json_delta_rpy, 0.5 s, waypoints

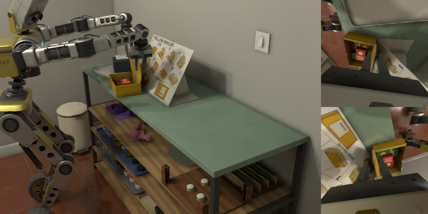R 595 -143 161, -2 29 -96, -100 -8 0, 30. L 574 111 161, 2 -29 -96, 100 8 0, 17. Base. Camera 338 -1935 751, 18 89 -41, 98 -21 -3

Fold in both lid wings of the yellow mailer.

{"right": {"position": {"x": -10.2, "y": 0.1, "z": 0.0}, "rotation": {"roll": 0.1, "pitch": -0.5, "yaw": -20.3}, "grip": 0.00}, "left": {"position": {"x": -7.1, "y": -4.6, "z": 0.0}, "rotation": {"roll": 0.0, "pitch": -0.7, "yaw": 19.5}, "grip": 0.00}, "base": {"forward": -0.3, "left": 0.0, "turn_left": 0.0}}
